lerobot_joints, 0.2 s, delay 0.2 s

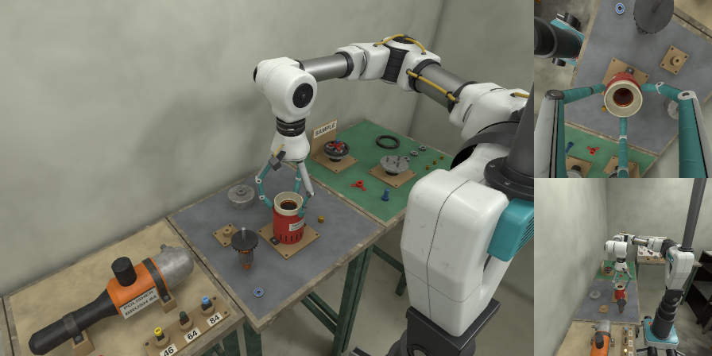R joints 99 23 -86 110 -86 94 -91, 405 28 115, 0 0 -100, 100 -4 0, 77, tips 0 -44 199, 39 23 199, -39 23 199. Torso joints 272. Camera -57 424 662, 64 -46 -61, -60 -80 -2
{"j1.pos": 99.1, "j2.pos": 23.4, "j3.pos": -86.3, "j4.pos": 110.2, "j5.pos": -85.9, "j6.pos": 93.8, "j7.pos": -90.8, "grip.pos": 44, "thumb_x.pos": 0.0, "thumb_y.pos": -44.4, "thumb_z.pos": 198.9, "index_x.pos": 38.7, "index_y.pos": 22.8, "index_z.pos": 199.2, "middle_x.pos": -38.5, "middle_y.pos": 22.8, "middle_z.pos": 199.5, "t1.pos": 272.5}

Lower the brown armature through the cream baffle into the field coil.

{"j1.pos": 102.5, "j2.pos": 19.6, "j3.pos": -83.5, "j4.pos": 107.2, "j5.pos": -81.8, "j6.pos": 96.6, "j7.pos": -89.4, "grip.pos": 43, "thumb_x.pos": 0.0, "thumb_y.pos": -43.5, "thumb_z.pos": 198.9, "index_x.pos": 37.3, "index_y.pos": 21.8, "index_z.pos": 199.2, "middle_x.pos": -37.5, "middle_y.pos": 21.9, "middle_z.pos": 199.4, "t1.pos": 272.5}
